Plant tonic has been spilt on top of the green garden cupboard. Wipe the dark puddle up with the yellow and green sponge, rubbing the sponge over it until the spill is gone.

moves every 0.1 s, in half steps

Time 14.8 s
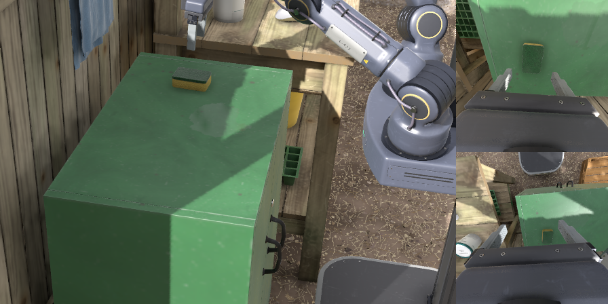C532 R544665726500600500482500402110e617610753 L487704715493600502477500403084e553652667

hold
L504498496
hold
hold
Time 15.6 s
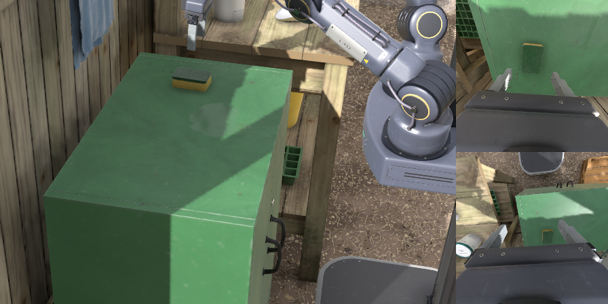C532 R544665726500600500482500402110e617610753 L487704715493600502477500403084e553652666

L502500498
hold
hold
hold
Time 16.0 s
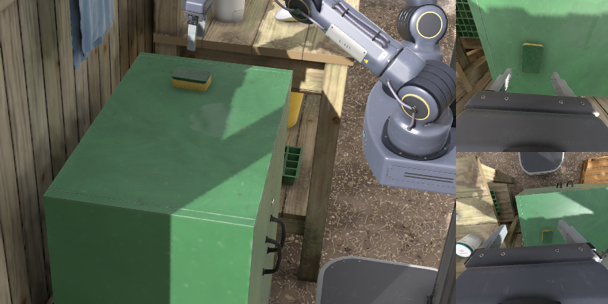C532 R543665726500600500482500402110e617610753 L487704715493600502477500403084e553652666

done
